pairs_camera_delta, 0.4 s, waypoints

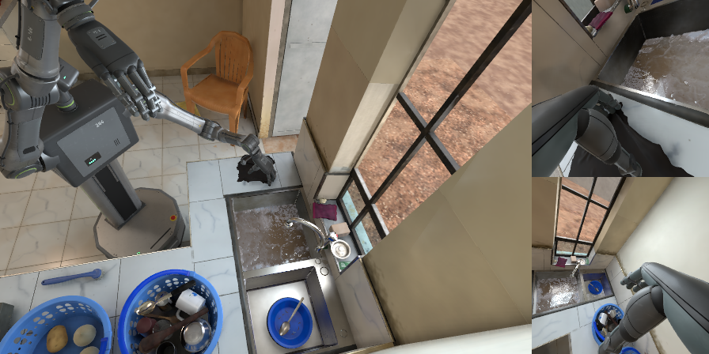R -309 -192 651, -9 58 81, 83 49 -26, 114, tips 18 -13 147, 25 124 148, 5 125 149, -15 125 145, -33 123 122. L -34 -1 1566, -23 49 84, -90 -43 1, 110, tips 18 8 148, 25 -120 149, 5 -120 149, -15 -121 145, -32 -116 126. Camera 2103, 8 -58 -81

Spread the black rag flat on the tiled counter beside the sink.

R: position x=+2 y=+0 z=+0 | L: position x=+13 y=+15 z=-2 rotation rx=+1.7 ry=-8.7 rz=-10.7 grip=+3 thumb thumb_x=+0 thumb_y=+0 thumb_z=+0 index index_x=+0 index_y=+0 index_z=-1 middle middle_x=-1 middle_y=-8 middle_z=-1 ring ring_x=+0 ring_y=+0 ring_z=+0 little little_x=-1 little_y=-4 little_z=-2
